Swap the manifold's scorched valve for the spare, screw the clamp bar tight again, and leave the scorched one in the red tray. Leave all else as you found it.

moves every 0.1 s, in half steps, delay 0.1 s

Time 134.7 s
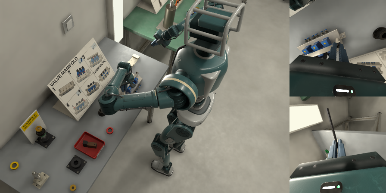C557 R536826571448582525574558464004e627754587 L491834479499600499409499458009e477760408

hold
hold
hold
L500498500
L498480502502500500500
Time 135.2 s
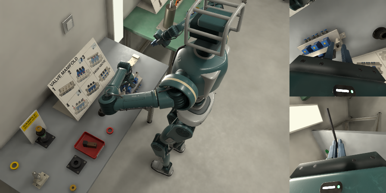C557 R536826571448582525574558464004e627754587 L491834479499600499409499458024e477760408

L496460502504496502500
L485462489506462506500
L474478474508424507500
L470486466513408509500
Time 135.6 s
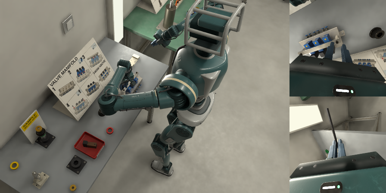C557 R536826571448582525573558464004e627754587 L489828477496600503419498441024e477758402

R498500496500498498500 L470486464517404509500
R480502465503486486500 L470488464518404505500
R460504428504472470500 L468492466522404505500
R448504409504464464500 L466502466524404503500
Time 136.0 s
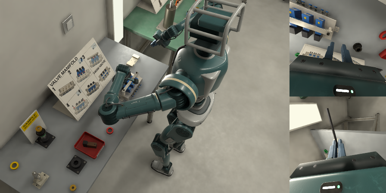C557 R533827566452585522580552471004e617757588 L482825470486599509479506403024e480759389

R446502407502462464500 L468506466526406500500
R448502409500462464500e363508488 L470508464528406500500
R450502409498460464500e364500476 L470512466530408498500
R448502407496460466500 L468516466532408496500
